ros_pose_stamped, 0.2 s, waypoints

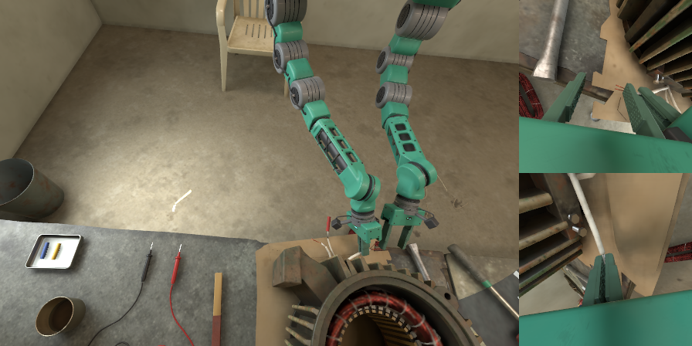R 744 88 25, 64 27 -72, -70 -19 -69, 3. L 715 171 50, 71 -4 -70, 13 -97 19, 64. Base. Camera 892 -284 788, -48 2 -88, -7 100 6
right_pose: {position: {x: 0.7441, y: 0.0881, z: 0.0253}, orientation: {x: -0.746, y: 0.551, z: -0.193, w: 0.320}}
right_gripper: {position: 0.0033}
left_pose: {position: {x: 0.7153, y: 0.1709, z: 0.0495}, orientation: {x: 0.916, y: 0.100, z: 0.382, w: 0.064}}
left_gripper: {position: 0.0640}
base: {forward: 0.0000, left: 0.0000, turn_left: 0.000}

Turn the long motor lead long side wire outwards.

right_pose: {position: {x: 0.7438, y: 0.0882, z: 0.0250}, orientation: {x: -0.745, y: 0.553, z: -0.192, w: 0.321}}
right_gripper: {position: 0.0000}
left_pose: {position: {x: 0.7215, y: 0.1809, z: 0.0493}, orientation: {x: 0.917, y: 0.100, z: 0.382, w: 0.064}}
base: {forward: -0.0001, left: 0.0001, turn_left: 0.000}
